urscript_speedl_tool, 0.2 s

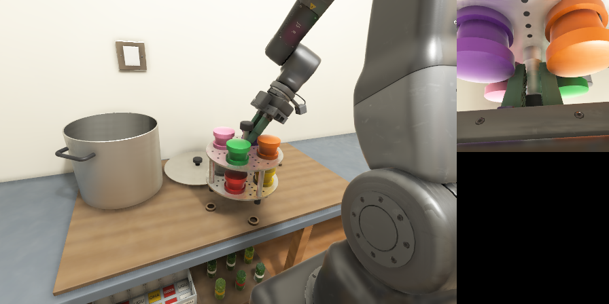R 72 220 538, -52 82 -24, 41 -1 -91, 15. Base. Camera 451, 3 45 89, 100 -7 0

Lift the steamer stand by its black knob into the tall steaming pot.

speedl(in_tool([-0.131, -0.001, -0.180, 0.00, 0.00, 0.00]), a=5)
rq_move(239)
set_base([0.000, 0.000, 0.00])
